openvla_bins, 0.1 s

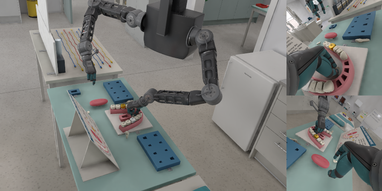R -336 -96 1738, -10 83 55, 43 53 -73, 29, tips 15 16 124, 15 77 126, 7 44 74, -10 40 66. L -64 121 1709, -7 77 63, 96 21 -16, 0, tips 16 -36 124, 17 -57 125, 6 -44 68, -10 -41 60. Base. Camera 1082, 9 -83 -55

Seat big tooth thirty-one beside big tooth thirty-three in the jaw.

128 128 128 128 128 128 76 128 128 128 128 128 128 128 128 128 128 128 128 128 124 124 128 128 128 0 128 129 128 128 128 128 128 128 129 128 128 129 128 128 128
